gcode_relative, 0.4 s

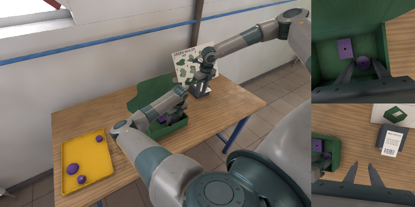R 592 -244 145, 0 0 -100, -1 -100 0, 40. L 571 -31 20, 12 1 -99, -1 -100 -1, 69. Base. Camera 91 336 762, 64 -33 -70, -48 -88 -3

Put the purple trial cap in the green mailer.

T2 G91 G1 X0.0 Y2.1 Z-0.6
